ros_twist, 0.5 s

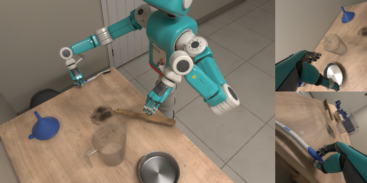R 385 -223 24, 0 0 -100, 4 100 0, 10, tips 10 21 82, 16 41 83, 4 41 83, -6 26 42, -14 26 38. L 309 221 260, 0 0 -100, -100 0 0, 63, tips 10 8 81, 14 -69 82, 3 -70 83, -8 -70 80, -19 -69 68. Camera 603 502 814, -39 -50 -77, -78 62 0

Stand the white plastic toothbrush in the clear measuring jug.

right_twist: {linear: {x: 0.008, y: 0.044, z: 0.209}, angular: {x: -0.01, y: -0.55, z: -0.12}}
right_gripper: {position: 0.000}
right_thumb: {thumb_x: 0.000, thumb_y: 0.000, thumb_z: 0.000}
right_index: {index_x: 0.000, index_y: 0.000, index_z: 0.000}
right_middle: {middle_x: 0.000, middle_y: 0.000, middle_z: 0.000}
right_ring: {ring_x: 0.000, ring_y: 0.000, ring_z: -0.002}
right_little: {little_x: -0.001, little_y: 0.000, little_z: -0.006}
left_twist: {linear: {x: -0.002, y: 0.000, z: 0.000}, angular: {x: 0.00, y: 0.00, z: 0.00}}
left_gripper: {position: 0.063}
left_thumb: {thumb_x: 0.000, thumb_y: 0.000, thumb_z: 0.000}
left_index: {index_x: 0.000, index_y: 0.000, index_z: 0.000}
left_middle: {middle_x: 0.000, middle_y: 0.000, middle_z: 0.000}
left_ring: {ring_x: 0.000, ring_y: 0.000, ring_z: 0.000}
left_little: {little_x: 0.000, little_y: 0.000, little_z: 0.000}
